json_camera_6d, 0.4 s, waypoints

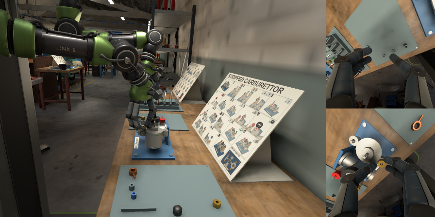R -66 54 627, -1 96 29, -66 21 -72, 17, tips 0 -18 145, 12 15 146, -12 18 147. L -61 -75 894, 8 88 46, -58 42 -70, 40, tips 0 29 146, 12 -28 146, -12 -28 146. Base. Camera 331, 6 -96 -28
{"right": {"position": [-0.066, 0.054, 0.627], "rotation": [0.754, 0.199, -0.625, -0.656, 0.214, -0.724], "gripper": 0.017, "thumb": [0.000, -0.018, 0.145], "index": [0.012, 0.015, 0.146], "middle": [-0.012, 0.018, 0.147]}, "left": {"position": [-0.061, -0.075, 0.894], "rotation": [0.814, 0.210, -0.542, -0.576, 0.420, -0.701], "gripper": 0.040, "thumb": [0.000, 0.029, 0.146], "index": [0.012, -0.028, 0.146], "middle": [-0.012, -0.028, 0.146]}, "base": [0.000, 0.000, 0.000]}

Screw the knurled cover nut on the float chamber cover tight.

{"right": {"position": [-0.069, 0.053, 0.626], "rotation": [0.997, -0.027, -0.071, -0.060, 0.290, -0.955], "gripper": 0.015, "thumb": [0.000, -0.017, 0.145], "index": [0.012, 0.014, 0.145], "middle": [-0.012, 0.018, 0.147]}, "left": {"position": [-0.061, -0.075, 0.894], "rotation": [0.814, 0.209, -0.542, -0.576, 0.421, -0.701], "gripper": 0.040, "thumb": [0.000, 0.030, 0.146], "index": [0.012, -0.027, 0.146], "middle": [-0.012, -0.028, 0.146]}, "base": [0.000, 0.000, 0.000]}
